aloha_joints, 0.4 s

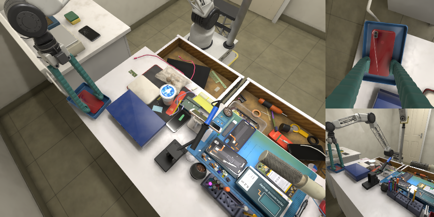R joints 2 34 75 9 68 73, 1019 33 38, 6 15 -99, -98 -20 -9, 65. Torso joints 140. Camera 1013 578 728, -28 -34 -90, -71 70 -4
[0.031, 0.591, 1.304, 0.165, 1.194, 1.275, 0.34, 0.140]

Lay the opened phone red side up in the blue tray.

[0.031, 0.588, 1.292, 0.165, 1.208, 1.277, 0.34, 0.140]
